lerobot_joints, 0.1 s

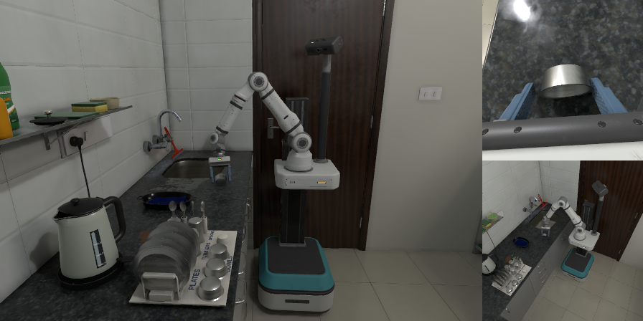R joints 80 31 119 45 44 -132, 244 -421 869, 48 13 -87, 26 -97 0, 79. Torso joints 468. Base. Camera 1716 -200 1419, -96 -7 -29, -7 100 -2
{"j1.pos": 80.1, "j2.pos": 30.5, "j3.pos": 118.9, "j4.pos": 45.4, "j5.pos": 43.6, "j6.pos": -132.4, "grip.pos": 72, "t1.pos": 467.5, "forward.pos": 0.0, "left.pos": 0.0, "turn_left.pos": 0.0}

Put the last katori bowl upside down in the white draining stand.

{"j1.pos": 76.7, "j2.pos": 29.0, "j3.pos": 119.0, "j4.pos": 36.8, "j5.pos": 39.1, "j6.pos": -122.2, "grip.pos": 72, "t1.pos": 467.6, "forward.pos": 0.0, "left.pos": 0.0, "turn_left.pos": 0.0}
